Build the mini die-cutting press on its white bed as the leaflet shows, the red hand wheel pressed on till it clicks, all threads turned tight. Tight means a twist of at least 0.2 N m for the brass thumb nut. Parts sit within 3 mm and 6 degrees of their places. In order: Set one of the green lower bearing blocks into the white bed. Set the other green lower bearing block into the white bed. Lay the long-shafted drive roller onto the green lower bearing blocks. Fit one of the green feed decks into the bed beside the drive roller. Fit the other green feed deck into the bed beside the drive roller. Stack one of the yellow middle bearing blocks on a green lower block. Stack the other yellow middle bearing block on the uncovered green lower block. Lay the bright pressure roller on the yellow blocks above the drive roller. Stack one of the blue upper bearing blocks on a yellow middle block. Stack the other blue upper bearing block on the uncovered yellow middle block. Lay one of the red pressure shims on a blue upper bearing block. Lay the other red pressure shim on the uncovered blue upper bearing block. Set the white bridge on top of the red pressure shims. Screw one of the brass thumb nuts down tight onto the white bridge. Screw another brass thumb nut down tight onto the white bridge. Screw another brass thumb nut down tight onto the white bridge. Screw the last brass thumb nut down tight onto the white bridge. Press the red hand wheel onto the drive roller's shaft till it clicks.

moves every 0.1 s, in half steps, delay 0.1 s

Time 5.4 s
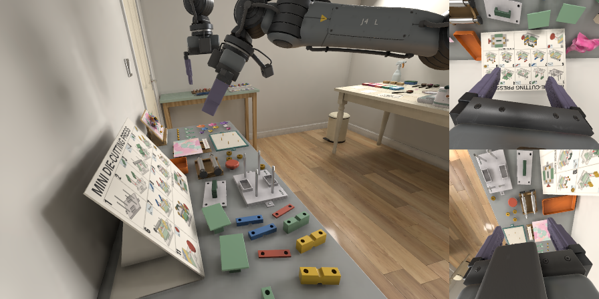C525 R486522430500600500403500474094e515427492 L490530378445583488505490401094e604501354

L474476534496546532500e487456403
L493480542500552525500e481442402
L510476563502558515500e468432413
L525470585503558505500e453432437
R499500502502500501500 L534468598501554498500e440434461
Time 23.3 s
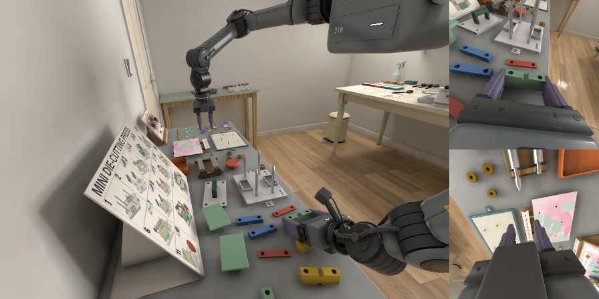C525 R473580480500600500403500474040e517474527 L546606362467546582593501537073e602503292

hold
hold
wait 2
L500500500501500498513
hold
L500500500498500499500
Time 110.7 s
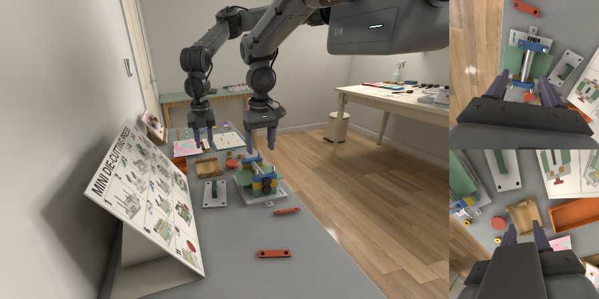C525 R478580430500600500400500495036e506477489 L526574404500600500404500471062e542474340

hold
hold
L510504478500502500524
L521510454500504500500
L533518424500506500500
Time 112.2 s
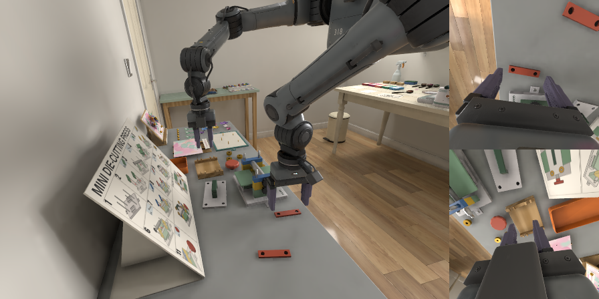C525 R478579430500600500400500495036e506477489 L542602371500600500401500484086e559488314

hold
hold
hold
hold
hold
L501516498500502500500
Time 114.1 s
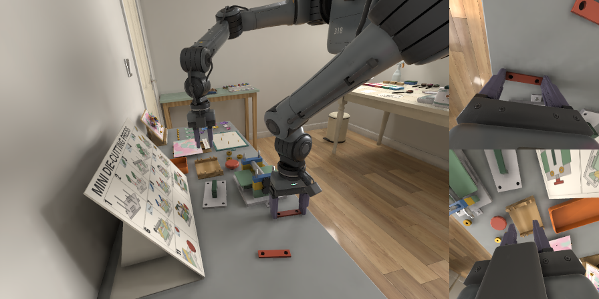C525 R478579430500600500400500495036e506476489 L542609370500600500401500485073e559492315

L500488500
L499468502
L496442505e496464491
L494416515500496500500e491450494
L486404529500494500500e481442507
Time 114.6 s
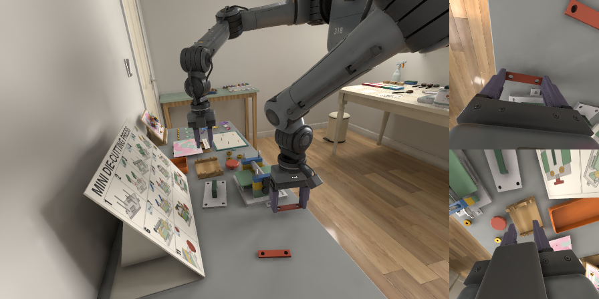C525 R478580430500600500400500495036e506476489 L542602371500600500401500485073e559488314

L479408546
L471420567501496498500
L465438582501494498500
L459456590500494500500
L457470598500494500500
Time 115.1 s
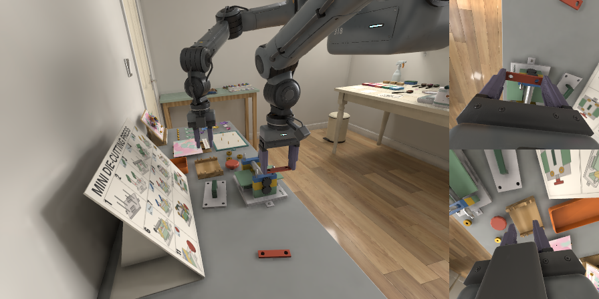C525 R478579430500600500400500495036e506476489 L535579386500600500402500480073e551476322

L456482600500494500500e457496596
L454492599499494502500e461498603
L459502590499496502500
L471518569
L481524540
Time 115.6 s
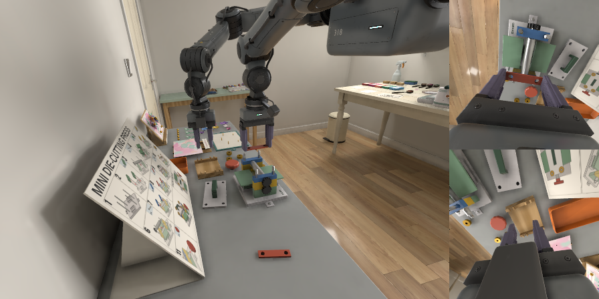C525 R478580430500600500400500495036e506477489 L523574413500600500403500475073e540475348

L491524516
L497516503
L500508500
hold
hold
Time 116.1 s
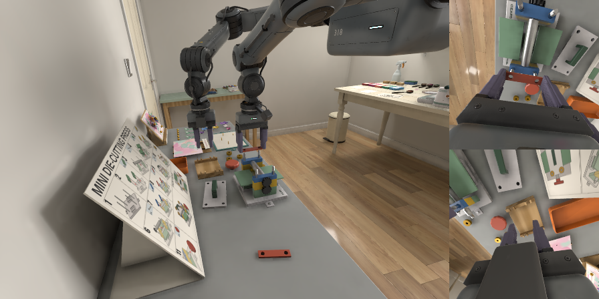C525 R478579430500600500400500495036e506477489 L520579418500600500403500475073e539479355

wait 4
L500502500500498500500
L500506500
L501510498
L501510498
L500510500
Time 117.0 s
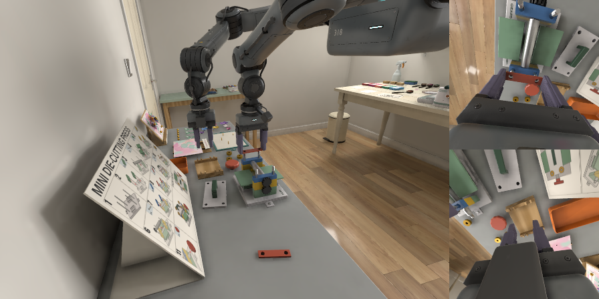C525 R478579430500600500400500495036e506477489 L520581418500600500403500474073e539480355

L500510500501500498500
L500510500
L500510500
L500510500
L500510500
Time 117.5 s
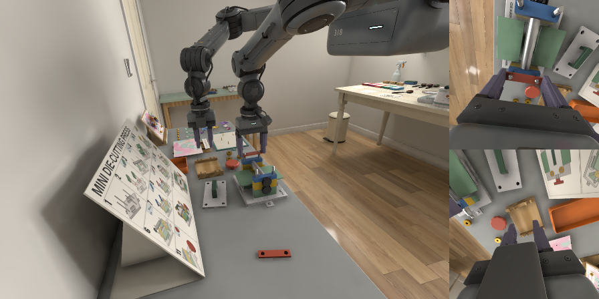C525 R478579430500600500400500495036e506477489 L520584418501600500403501474073e539482355

L500510500
L500510500
L500510500
L500510500
L500510500
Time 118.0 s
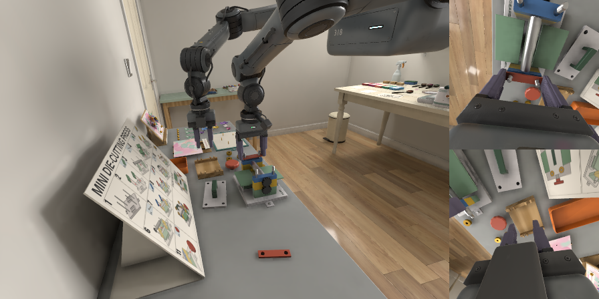C525 R478579430500600500400500495036e506477489 L520587418501600500403501474073e540484356

L500510500
L500508500
hold
L502502501500500500500
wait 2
L500502500500500500513
hold
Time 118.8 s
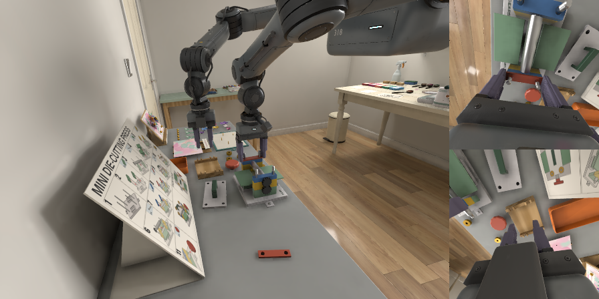C525 R478579430500600500400500495036e506477489 L520588418500600500403500474073e540485356

hold
hold
hold
hold
L501490498
L502470494
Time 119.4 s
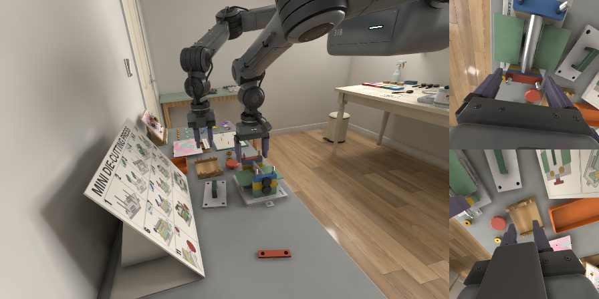C525 R478579430500600500400500495036e506477489 L521588418500600500403500474086e540485356

L501456473500504500500e500462471
L504454439500506500500
R504506486 L506464410500508500500
R509514465 L508484396500508500500
R517524438 L509500392501510498500
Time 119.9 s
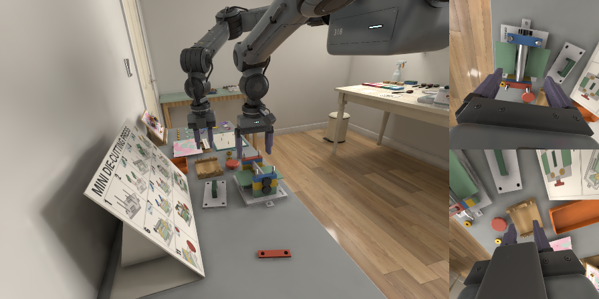C525 R479580428500600500400500495036e506477488 L521578403500600500402500479086e542477343

R524536413 L509510391501510498500e538490415
R528544396 L509516391500510500500e539490424
R529548392 L507520392500510500500e542492429
R525546409 L509522392500510500500
R517538438 L508522394500510500500
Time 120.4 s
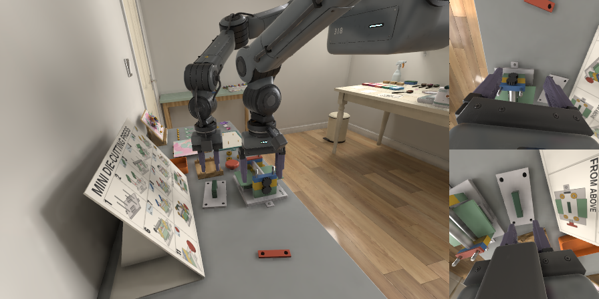C525 R485592403501600500400501495036e510486465 L524582372501600500401501488086e552474320

R507524467 L508526396500510500500
R503510488 L507534398500508500500e547502451
L505546404500508500500e545518458
R499500502 L504556416499508502500e542538466
L505560437
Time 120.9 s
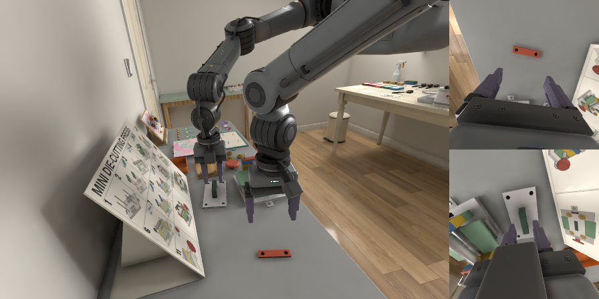C525 R487596396500600500400500495036e515491454 L526592344501600501400501497086e566476304

L503554468
L499536489500500500500
L499514498
L500502500
hold
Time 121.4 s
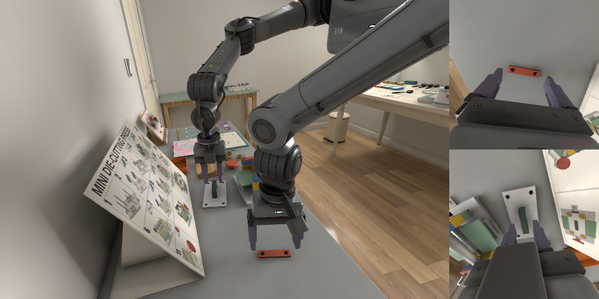C525 R487596396500600500400500495036e515491455 L526602338500600500400500498086e569483302

hold
hold
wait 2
L500516500500502500500
L501534498
L501536498
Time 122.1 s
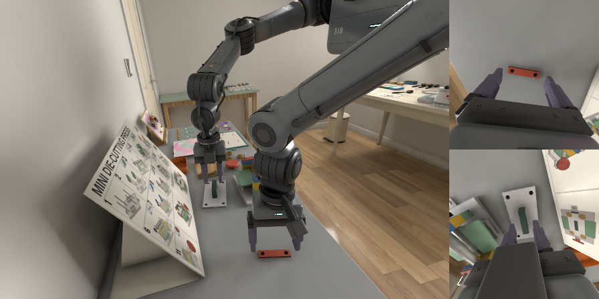C525 R487596396500600500400500495036e515491455 L526604338500600500400500499086e569484303

L500528500
L500514500
Le505506497
hold
L500500500
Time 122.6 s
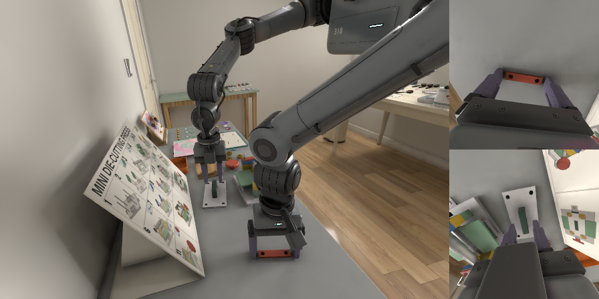C525 R487596396500600500400500495036e515491455 L526609337500600500400500499086e568488304

hold
hold
hold
L498500501
hold
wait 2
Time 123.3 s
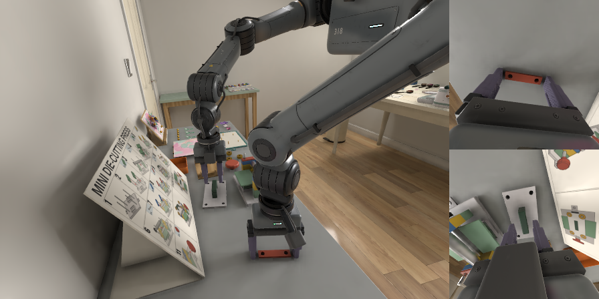C525 R487596396500600500400500495036e515491455 L526609338500600500400500499086e568488304

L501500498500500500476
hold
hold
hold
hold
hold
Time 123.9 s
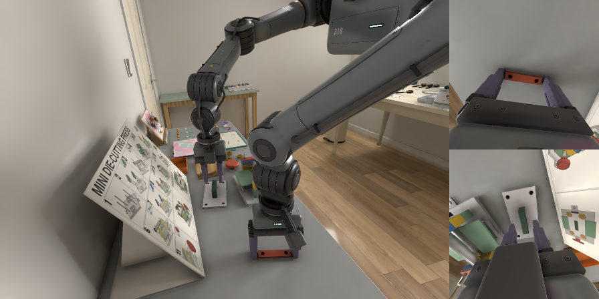C525 R487596396500600500400500495036e515491455 L526609337500600500400500499075e568488304

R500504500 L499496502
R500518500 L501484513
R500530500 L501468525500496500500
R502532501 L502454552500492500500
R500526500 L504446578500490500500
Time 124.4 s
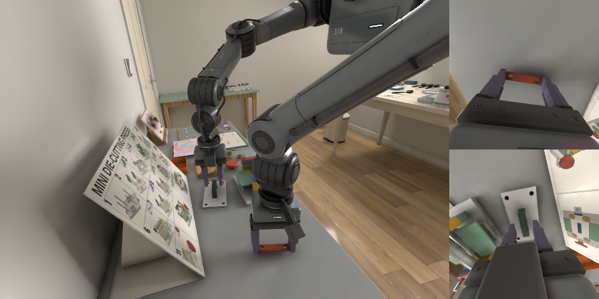C525 R487600396501600500400501495036e516493453 L526605340500600500400500498073e568486304

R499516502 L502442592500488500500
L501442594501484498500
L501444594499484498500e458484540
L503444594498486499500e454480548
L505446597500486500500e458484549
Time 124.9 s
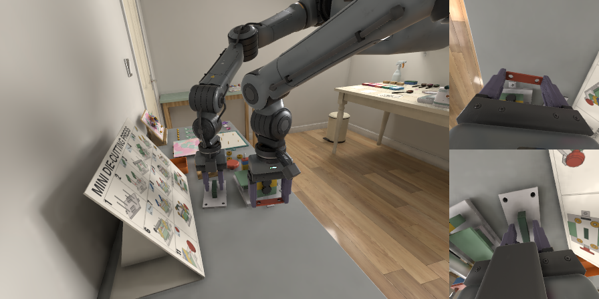C525 R487603396500600500400500495036e517496452 L527589364500600500401500485073e560483311

L503452594500486500500e458488555
L502464583500490500500
L502478567501494498500
L502496540
L500508515
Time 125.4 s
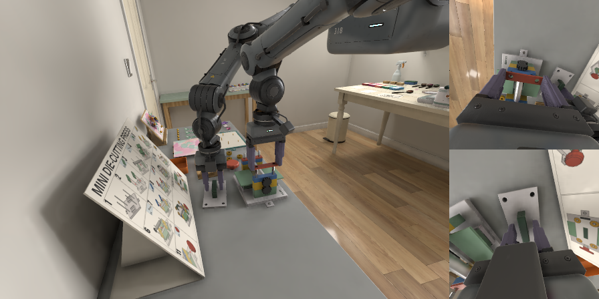C525 R487603397500600500400500495036e517495452 L528578388500600500403500475073e550480325

L499508502
hold
hold
L500500500
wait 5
L502500501
hold
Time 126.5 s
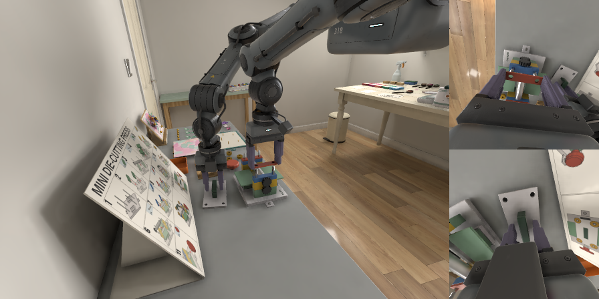C525 R487603396500600500400500495036e517495452 L528579390501600500403501474073e549481327

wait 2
L501502498
L501508498
L502510501
L502510501
L500510500
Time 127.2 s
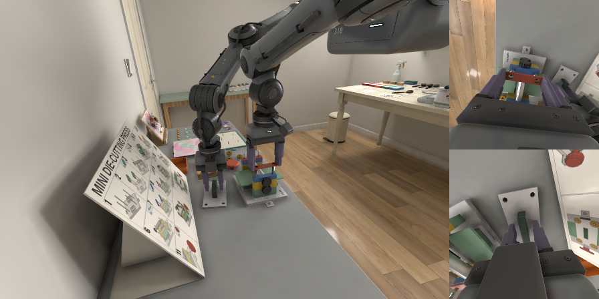C525 R487603396500600500400500495036e517495452 L528580390501600500403501474073e549482327

L500510500
L500510500
L500512500
L500510500
L500510500
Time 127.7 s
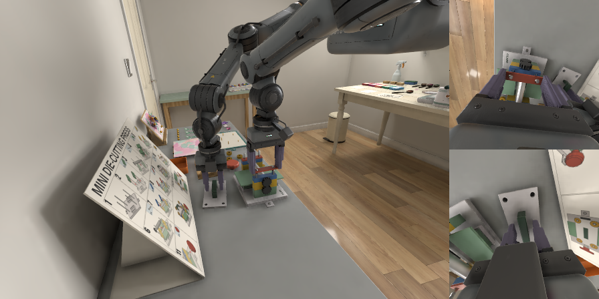C525 R487603396500600500400500495036e517495452 L528583390501600500403501475073e549484327

L500510500
L500510500
L500510500
L500510500
L500510500
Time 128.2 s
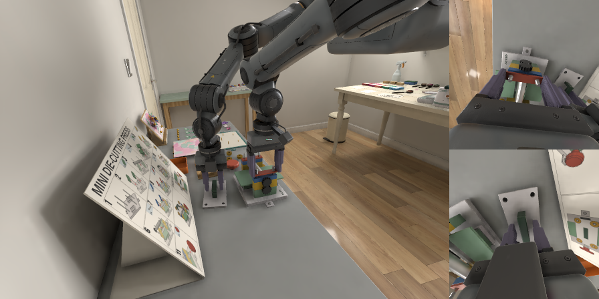C525 R487603396500600500400500495036e517495452 L528586390501600500403501474073e549485328

L500510500
L500508500
hold
hold
L500500500
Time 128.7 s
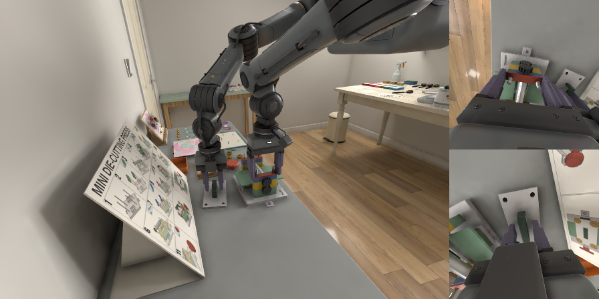C525 R487603396500600500400500495036e517495452 L528588390500600500403500475073e549486328

hold
hold
hold
R500500500500500500471 L500500500500500500510
hold
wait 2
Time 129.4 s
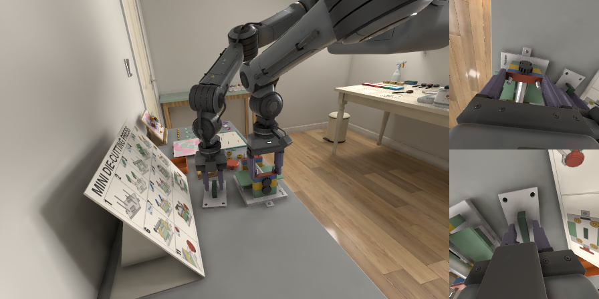C525 R487603396500600500400500495036e517495452 L528588390501600500403500475073e549486328

hold
hold
hold
hold
L501494498
L501480496
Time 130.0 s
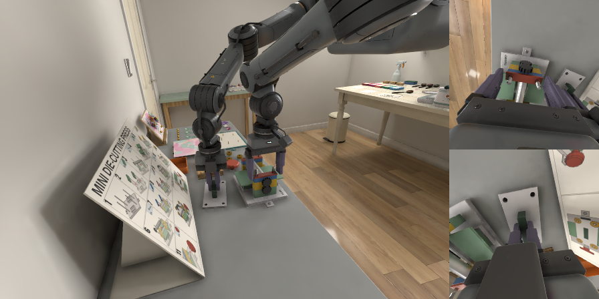C525 R487603396500600500400500495015e517495452 L528588390501600500403501475083e549486328

R500492500 L505464483
R500476500 L515456452
R504452499500496500500 L524460426
R516426500500490500500 L529472410
R529410506500484500500 L530484407500500500500e563478420
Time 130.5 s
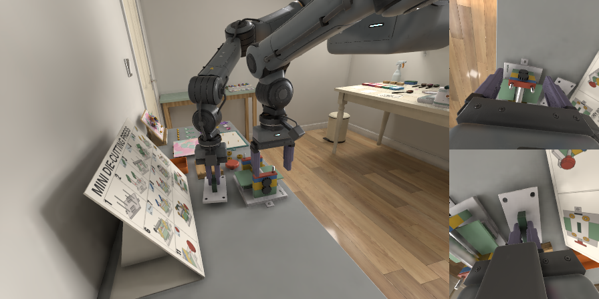C525 R488595396500600500400500492015e515492455 L532578378500600500403500475083e554481318

R546412513500480500500 L530492405e568478425
R564422515502480499500 L533496403e575484429
R578434517502482499500 L532496407e578486436
R588448518501488498500e490466530 L527496416e572488447
R594460519501494498500e493460519 L519498439e556490463
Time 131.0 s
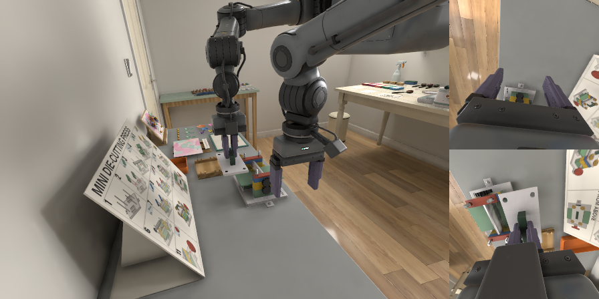C525 R505574400499600500403499475015e509478467 L540576351500600500403500474083e574476298

R592474519e496466505 L512500462
R574498518 L505500483
R549516511
R524522504
R508516500
